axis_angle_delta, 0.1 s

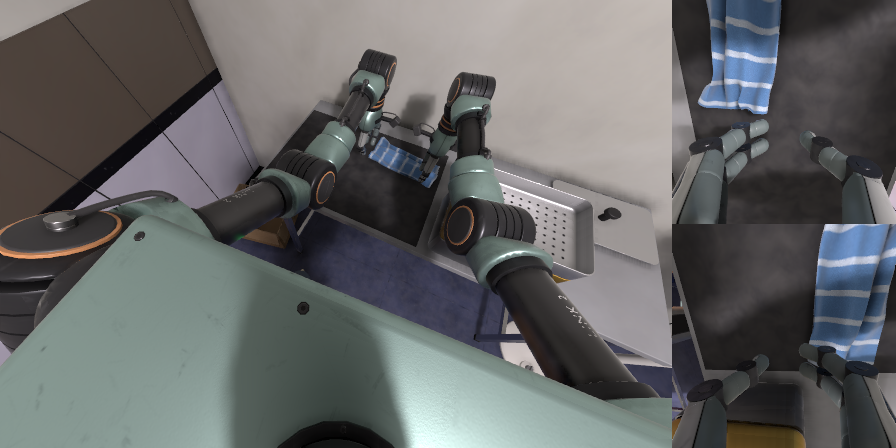R 623 -51 893, -13 4 -99, 99 -9 -13, 33, tips 0 -25 146, 12 24 146, -12 24 147. L 666 147 892, 4 -1 -100, -99 10 -4, 33, tips 0 26 145, 12 -25 146, -12 -24 147. Base. Camera 112 34 1426, 42 16 -89, 37 -93 1

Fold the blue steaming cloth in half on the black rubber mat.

right position: 0.1 -0.8 -0.1; rotation: 0.97 0.16 -0.18 0.4; gripper: 3.3; thumb: 0.0 0.0 0.0; index: 0.0 0.0 0.0; middle: 0.0 0.0 0.0
left position: 0.1 -0.7 0.0; rotation: 0.98 0.15 -0.10 0.4; gripper: 3.4; thumb: 0.0 0.0 0.0; index: 0.0 0.0 0.0; middle: 0.0 0.0 0.0
base: 0.8 -3.3 0.3
